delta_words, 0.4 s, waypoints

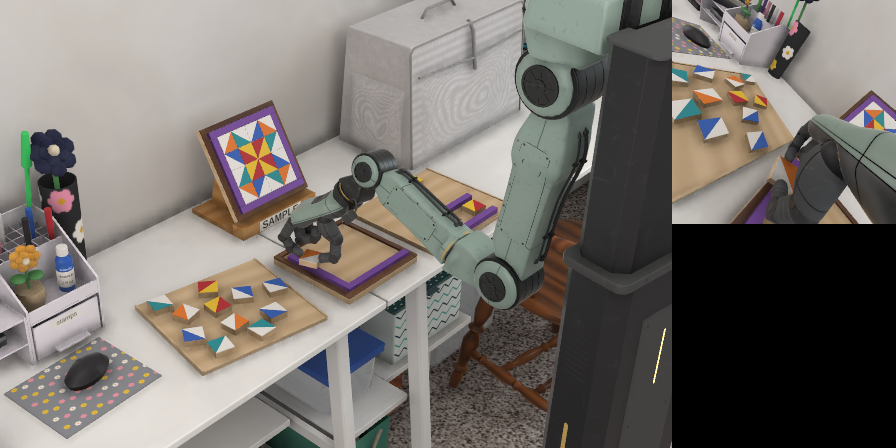R -40 1219 1839, -1 100 0, -92 -1 39, 20, tips 23 29 129, 23 82 131, 8 53 76, -13 51 68. Base. Camera 1283, 0 53 85, 100 -1 0

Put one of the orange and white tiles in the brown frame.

R right 69 down 16 near 7 cw 19 tipright 1 close 14t500504498i501495498m500501499r500500500 B500500500
